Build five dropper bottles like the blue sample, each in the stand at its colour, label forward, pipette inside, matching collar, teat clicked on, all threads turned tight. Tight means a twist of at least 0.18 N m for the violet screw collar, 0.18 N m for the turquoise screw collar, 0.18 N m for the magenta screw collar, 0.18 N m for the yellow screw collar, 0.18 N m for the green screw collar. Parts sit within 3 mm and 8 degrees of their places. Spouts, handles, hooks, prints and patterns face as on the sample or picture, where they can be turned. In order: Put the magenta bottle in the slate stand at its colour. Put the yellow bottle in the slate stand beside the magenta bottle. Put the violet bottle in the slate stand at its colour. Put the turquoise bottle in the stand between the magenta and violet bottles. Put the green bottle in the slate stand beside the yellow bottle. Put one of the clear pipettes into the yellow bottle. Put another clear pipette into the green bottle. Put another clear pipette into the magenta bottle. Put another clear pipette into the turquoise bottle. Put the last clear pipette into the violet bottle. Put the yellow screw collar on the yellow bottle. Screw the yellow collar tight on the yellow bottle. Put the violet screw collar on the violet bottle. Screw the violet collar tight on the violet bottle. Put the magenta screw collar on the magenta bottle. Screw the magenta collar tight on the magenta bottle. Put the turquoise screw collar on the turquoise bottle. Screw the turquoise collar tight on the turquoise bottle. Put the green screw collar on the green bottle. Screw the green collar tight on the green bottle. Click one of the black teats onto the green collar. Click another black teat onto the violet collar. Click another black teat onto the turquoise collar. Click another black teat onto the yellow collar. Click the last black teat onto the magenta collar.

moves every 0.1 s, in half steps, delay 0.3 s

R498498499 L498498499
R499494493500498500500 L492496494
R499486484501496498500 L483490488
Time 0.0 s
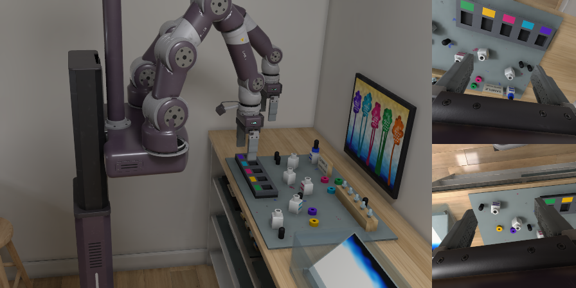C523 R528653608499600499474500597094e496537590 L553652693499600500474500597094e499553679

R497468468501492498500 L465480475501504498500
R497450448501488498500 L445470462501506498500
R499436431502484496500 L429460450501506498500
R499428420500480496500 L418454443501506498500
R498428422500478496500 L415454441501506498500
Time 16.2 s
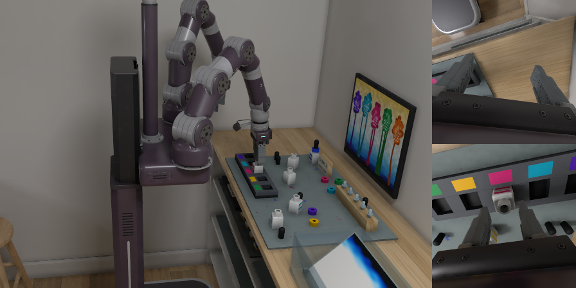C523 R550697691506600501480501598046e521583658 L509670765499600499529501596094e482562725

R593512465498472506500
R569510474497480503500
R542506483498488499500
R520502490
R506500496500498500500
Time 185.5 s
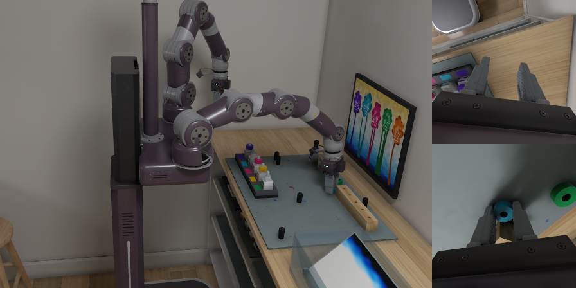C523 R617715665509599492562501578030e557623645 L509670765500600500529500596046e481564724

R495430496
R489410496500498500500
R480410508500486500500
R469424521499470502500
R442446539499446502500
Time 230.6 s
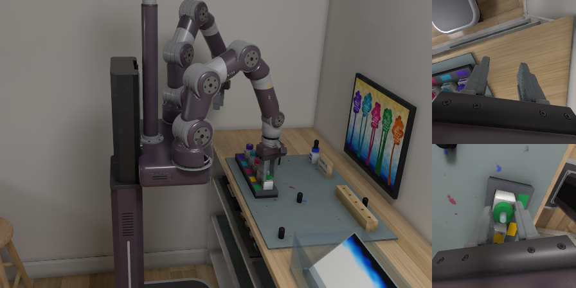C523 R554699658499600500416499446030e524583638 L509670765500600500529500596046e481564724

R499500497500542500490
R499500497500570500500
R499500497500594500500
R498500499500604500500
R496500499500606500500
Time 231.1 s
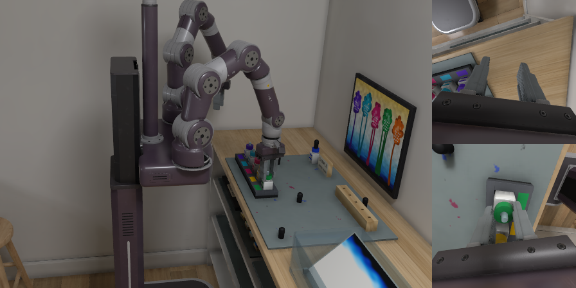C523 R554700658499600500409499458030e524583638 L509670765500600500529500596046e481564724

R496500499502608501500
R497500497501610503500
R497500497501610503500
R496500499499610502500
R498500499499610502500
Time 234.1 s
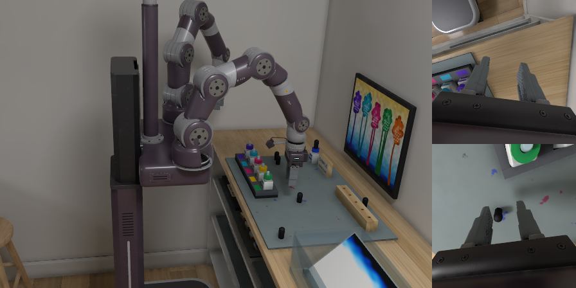C523 R578701647498600501491499600041e538589632 L509670765500600500529500596046e481564724

hold
hold
R498498499
hold
hold
R497508497
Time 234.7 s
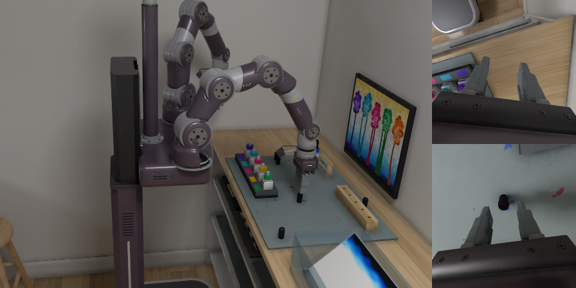C523 R583704645499600500483500599041e541593631 L509670765500600500529500596046e481564724

R497520497
R497536497
R499544497
R499536497
R499522497
R498510499
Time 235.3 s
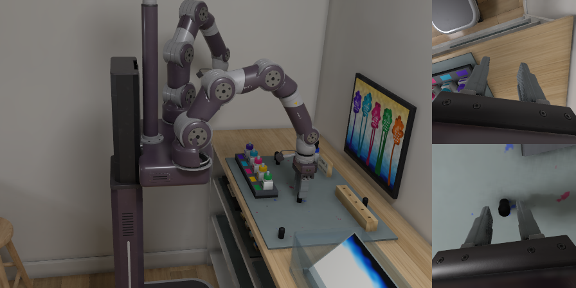C523 R583710645499600500483500599041e543595632 L509670765500600500529500596046e481564724

hold
hold
R498498499500500500460
hold
hold
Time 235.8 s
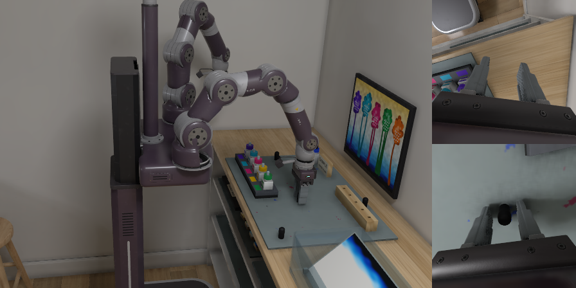C523 R583714645499600500483500599041e545599633 L509670765500600500529500596046e481564724

R499498497
hold
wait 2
R498486499
R498472499
R490448503
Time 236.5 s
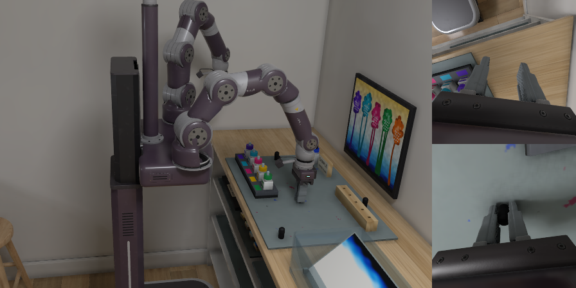C523 R583714644499600500483500599019e545599633 L509670765500600500529500596046e481564724

R480430508
R460422517500498500500
R437426528
R419438537501496503500
R412450539501496503500
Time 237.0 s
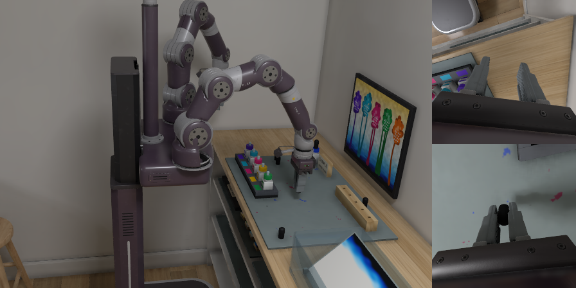C523 R580702646500600500483500599019e540592632 L509670765499600500529500596046e481564724

R414464537501496503500
R425476533499496502500
R447490524
R468500512
R486504503
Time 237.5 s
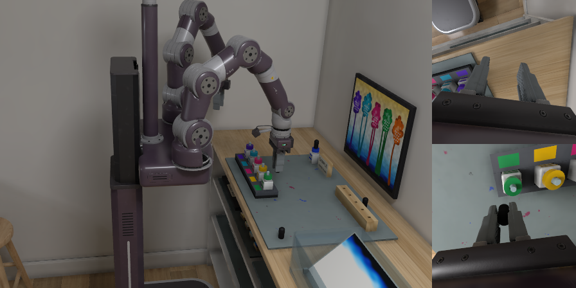C523 R558689656500600499479501598019e520577634 L509670765499600500529500596046e481564724

R496502501502500501500
hold
hold
R498508499
R500520500
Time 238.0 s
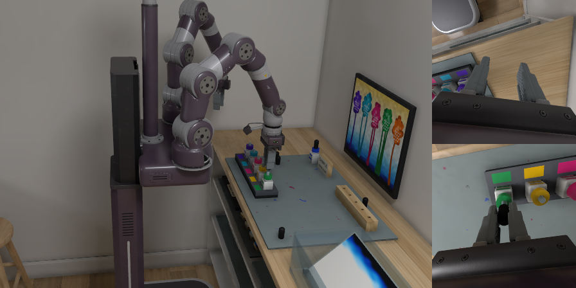C523 R554689658499600500479500598019e519576635 L509670765500600500529500596046e481564724

R501526498500498500500
R499524497
R499520497
R498516499
R498518499
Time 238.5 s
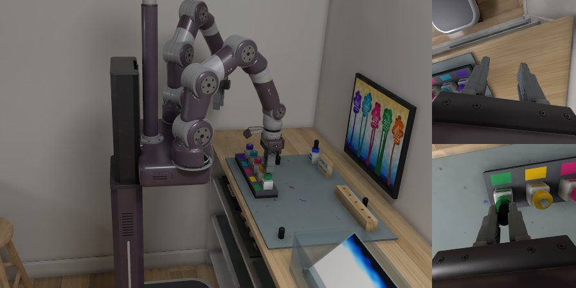C523 R554693658499600500478500598019e521578636 L509670765500600500529500596046e481564724

R499522497
hold
hold
R496514499
R496508499
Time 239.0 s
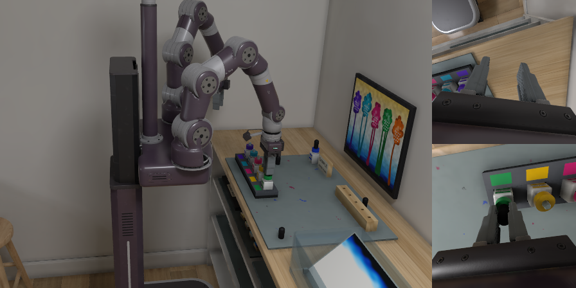C523 R554695658500600500478500598019e522580637 L508670765500600500529500596046e481564724

R498504499
R498498499499500502511
hold
hold
R499498497
R499494497
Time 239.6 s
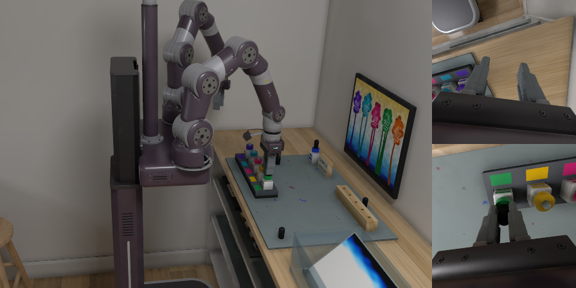C523 R554695658499600499478500598030e522580637 L509670765500600500529500596046e481564724

R499484497
R498470499
R499454502
R502446507500498500500
R507460528501488498500
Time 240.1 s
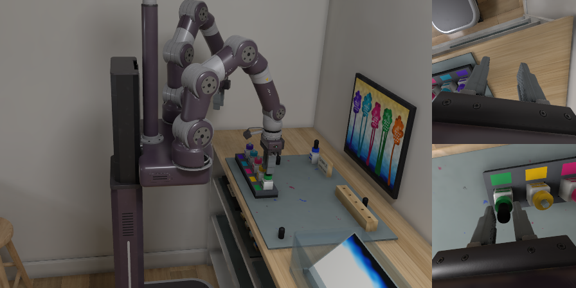C523 R554691658499600500478500598030e520578636 L509670765500600500529500596046e481564724

R515480554501478498511
R524506581501470498500
R529524597501464498500
R531536604503460497500
R532540607503460497500
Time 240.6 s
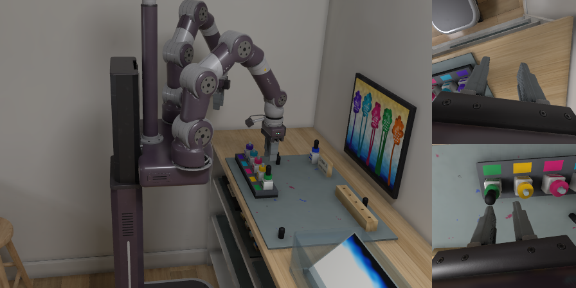C523 R557683666500600500467500595030e517575637 L509670765500600500529500596046e481564724

R532540607503460497500
R530540606506460496500
R530540606506458496500
R531538604506460496500
R528536595505464498500
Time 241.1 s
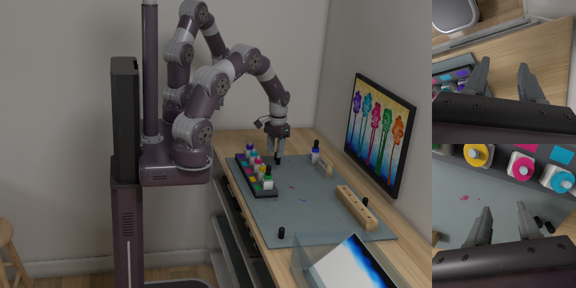C523 R565693695502600501436501577041e526589654 L509670765500600500529500596046e481564724

R524532583505468498500
R517522559505476498500
R511514536503486497500
R505506517
R501500504503498499500
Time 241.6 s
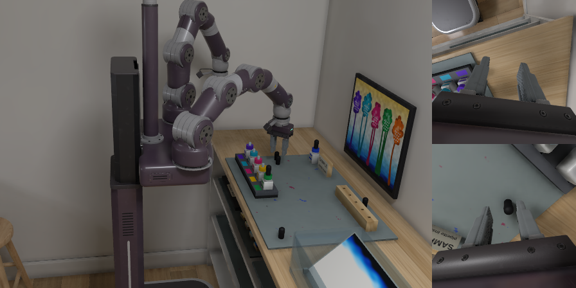C523 R573703721502600505414500551041e533612671 L509671765500600500529500596046e481564724

hold
hold
R499508497
R499520497
R497536497
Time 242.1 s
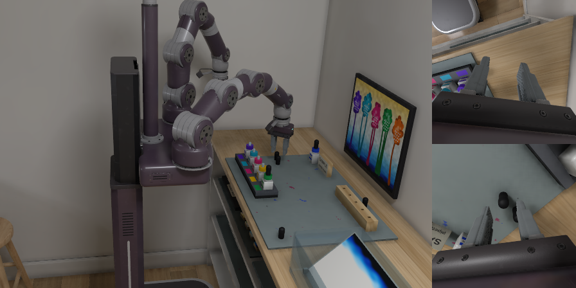C523 R573704723503600506413500549041e533614672 L509670765500600500529500596046e481564724

R497544497
R499536497
R499522497
R499508497
R499502497
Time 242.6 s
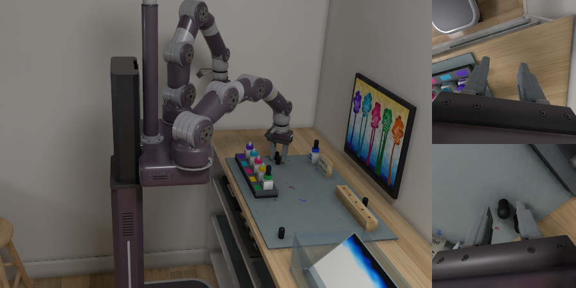C523 R573712723503600506413500549041e534619673 L509670765500600500529500596046e481564724

hold
R499498497500500500460
hold
hold
hold
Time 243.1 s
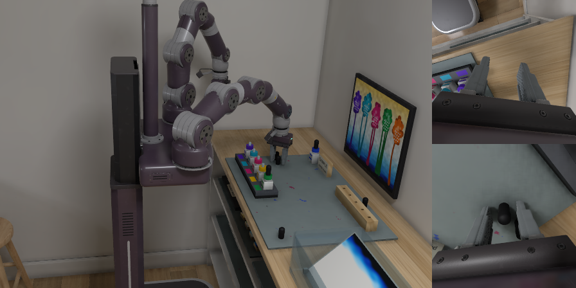C523 R573714723503600506413500549040e534621673 L509670765500600500529500596046e481564724

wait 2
R498484499
R498468499
R490444499500508500500
R475426499500518500500
R449422501500538500500
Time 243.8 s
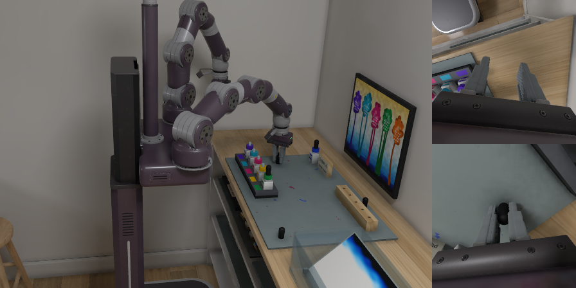C523 R573711723503600506413500549019e534619673 L509670765500600500529500596046e481564724

R425426503499556502500
R409436504499570502500
R405450504499574502500
R413466505499568502500
R428478504499556502500
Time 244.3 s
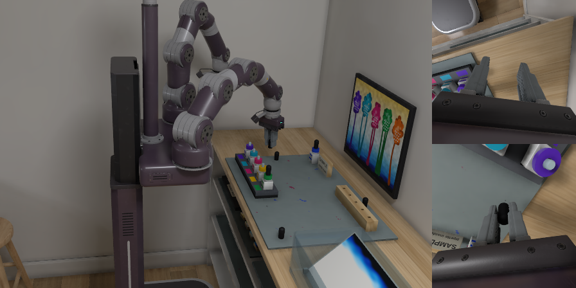C523 R559693724506600504438500579019e523601671 L509670765500600500529501596046e481564724

R453492502499538502500
R471504498499522502500
hold
R496500499
hold
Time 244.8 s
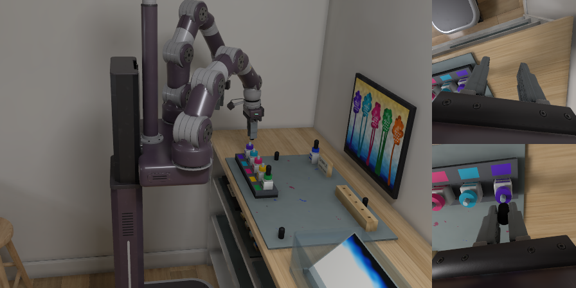C523 R543689725507600501477501597019e514595671 L509670765500600500529500596046e481564724

hold
R499508497
R499516497
R499522497
R501522498
R499520497
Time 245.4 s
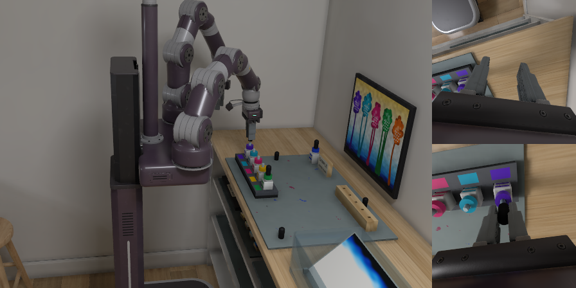C523 R543691725506600501478501598019e514596672 L509670765500600500529500596046e481564724

R499514497
R498514499
R500518500
R501522498
R501526498
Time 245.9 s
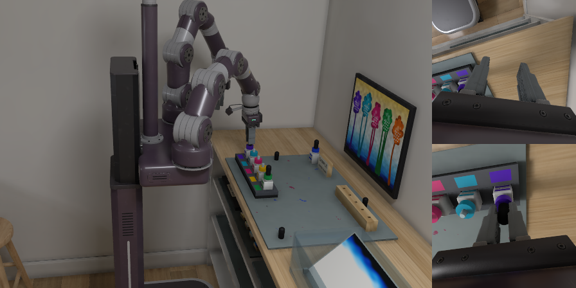C523 R543694725507600501478501598019e515598673 L509670765500600500529500596046e481564724

R501526498
hold
hold
R501520496
R499512496
R499506497
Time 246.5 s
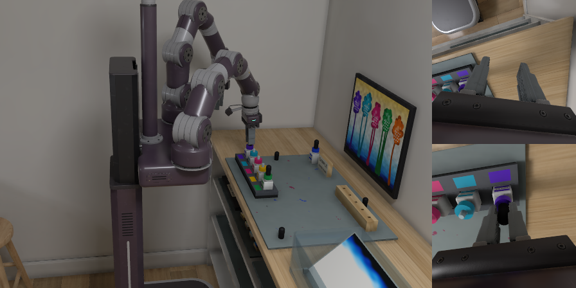C523 R543695725507600502478500598019e515598673 L508670764500600500529500596046e481564724

R499502497497500501511
hold
hold
R499496497
R499494497
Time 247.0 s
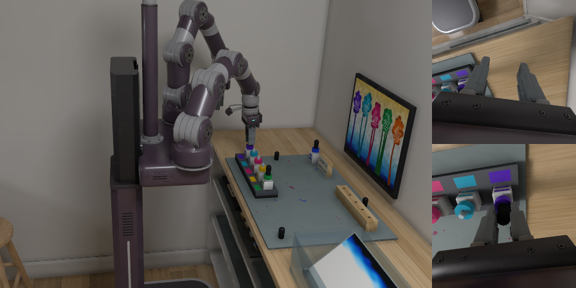C523 R543695725506600500478501598030e515598673 L509671765500600500529500596046e481564724

R499480497
R501466498
R503456499501498498500
R509458499501494498511
R531480507501484498500
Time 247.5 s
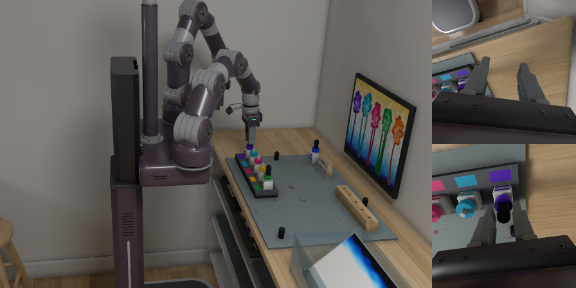C523 R543692725506600501478501598030e514597673 L509670765500600500529500596046e481564724

R557510514501472496500
R580540520503460492500
R593558525505452491500
R593564525505452491500
R584558521505458491500
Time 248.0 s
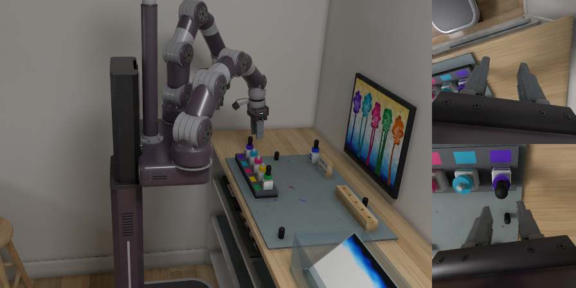C523 R554690728509600503459501591041e519600673 L509670765500600500529500596046e481564724

R560542515507470492500
R535524508506480494500
R516510504
hold
hold
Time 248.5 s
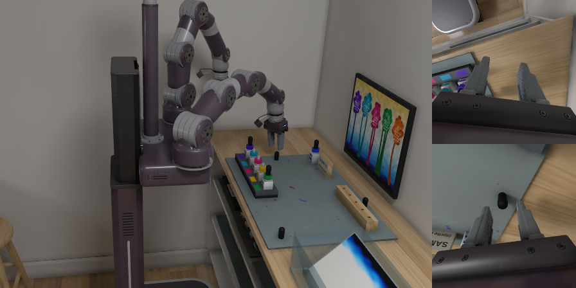C523 R572703733511599510433500574041e529615676 L509670765500600500529500596046e481564724

R499498497500500500500
hold
hold
R498508499
R498520499
R499536497
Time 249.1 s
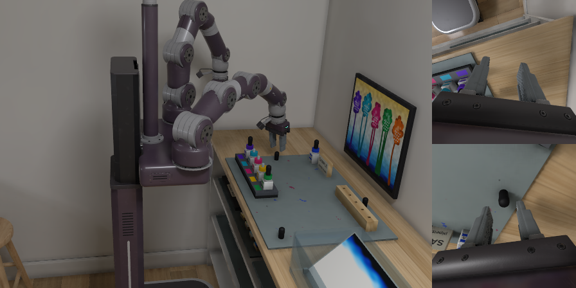C523 R574704734512599511431500572041e530617676 L509670765500600500529500596046e481564724

R499544497
R499538497
R498522499
R499508497
R499500497
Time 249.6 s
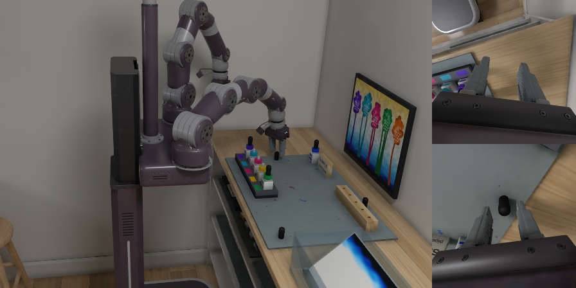C523 R574711734512599511431500572041e531623677 L509670765500600500529500596046e481564724

R499498497500500500460
hold
hold
hold
hold
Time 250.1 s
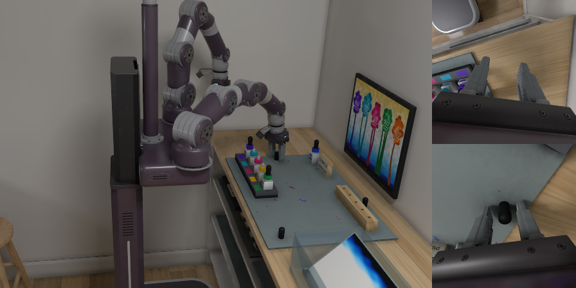C523 R574714734512599511431500572039e531625677 L509670765500600500529500596046e481564724

hold
R499482497
R497464497
R492438493500504500500
R483422483500510500500
R460418462500526500500
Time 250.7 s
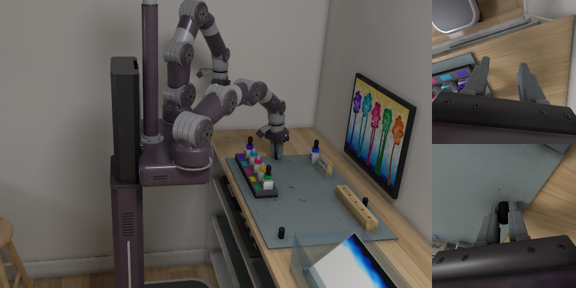C523 R574712734512599511431500572019e531624677 L509670765500600500529500596046e481564724

R438426442500540500500
R421440425499550502500
R414456418497554501500
R419470424497552501500
R430480435497546501500
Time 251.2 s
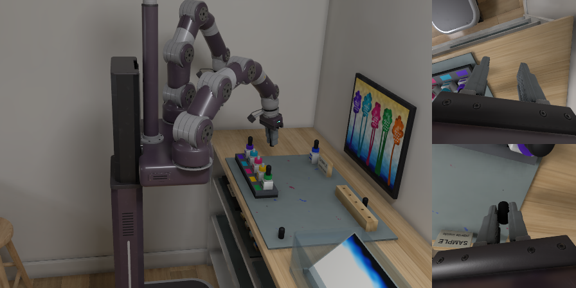C523 R562692723515598509453499588019e521598668 L509670765500600500529501596046e481564724

R451494453499534502500
R470504470499520502500
R486504485499510502500
hold
R499500497
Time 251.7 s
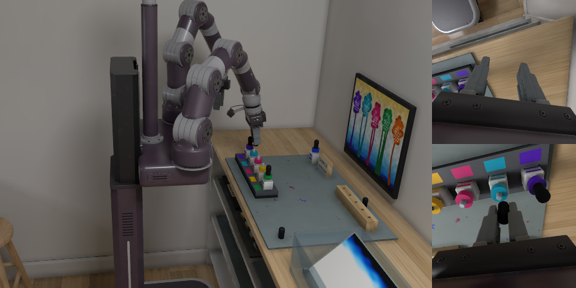C523 R547688708517598502486500599019e512586661 L509670765500600500529500596046e481564724

hold
hold
hold
R499506497
R499516497
R501522498
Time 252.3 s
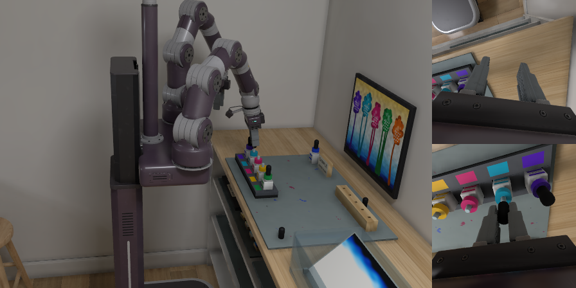C523 R546689708517599502488500599019e512586661 L509670765500600500529500596046e481564724

R501522498
R499518497500500500500
R499514497
R499514497
R501518498
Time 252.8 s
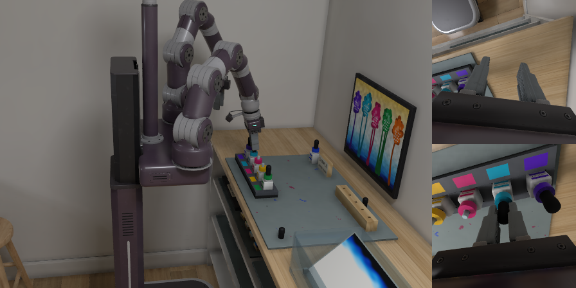C523 R546694708517599502487500599019e513589663 L509670765500600500529500596046e481564724

R501522496
R501524496
R501526496
hold
hold
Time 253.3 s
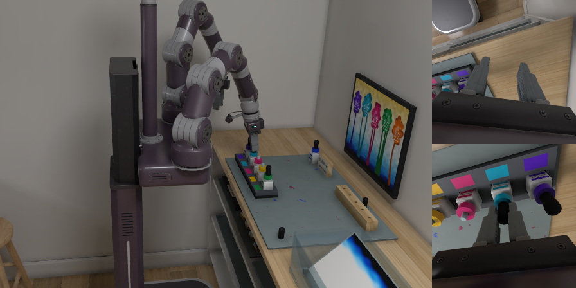C523 R546694708518598502487500599019e513589663 L508670765500600500529500596046e481564724

R499518496
R499512496
R499506496
R499500496497500501511
hold
hold
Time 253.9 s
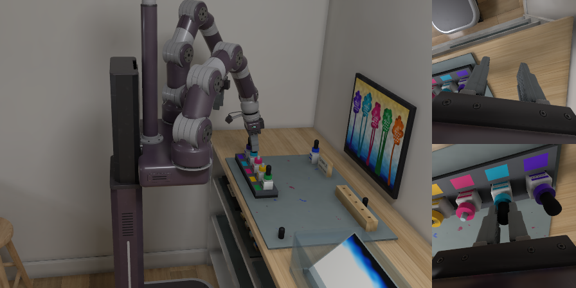C523 R546694708517598502487500599019e513589663 L509671765500600500529500596046e481564724

R499496497
R499494497
R499482497
R499466497
R498438495
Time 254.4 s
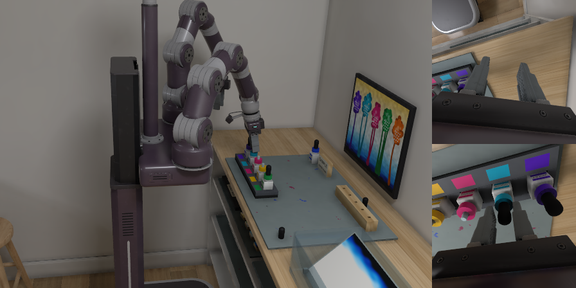C523 R547694708517599501487501599030e513589663 L509670765500600500529500596046e481564724

R498420489
R502426465499500502500
R505446438499500504511
R510476408499500504500
R511500385499500504500
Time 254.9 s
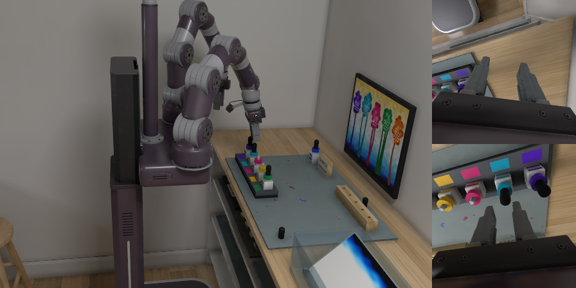C523 R547679705517599502487501599030e510580656 L509670765500600500529501596046e481564724

R513516375498500506500
R511520374498500506500
R511522374498500506500
R511524374498500506500
R513524375
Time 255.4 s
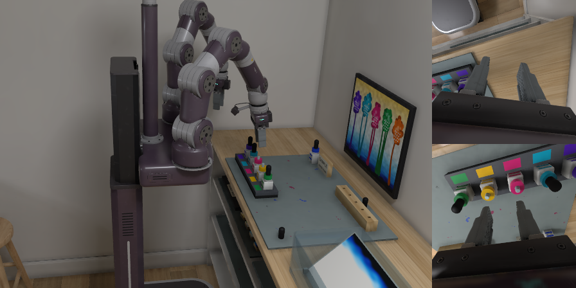C523 R549678680513599502487500599041e509574642 L509670765500600500529501596046e481564724

R510524376497502503500
R511522374496502505500
R511522374496500505500
R511524374496500505500
R513524375497500503500
